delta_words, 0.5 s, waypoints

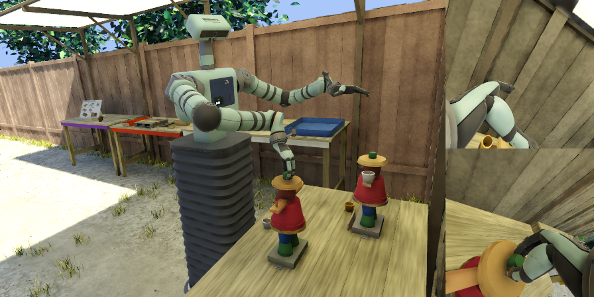R 200 397 970, 0 100 0, 17 0 -99, 26, tips 12 18 105, 18 56 105, 3 58 105. L 532 174 1252, -24 26 -94, -97 0 25, 81, tips 13 28 93, 17 -106 95, 3 -106 94. Base. Camera 728, -2 28 96, 100 8 0

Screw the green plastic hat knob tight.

R right 1 away 1 ccw 35 open 20t500492500i500512500m500511500 L right 0t500500500i501498497m500500500 B500500500
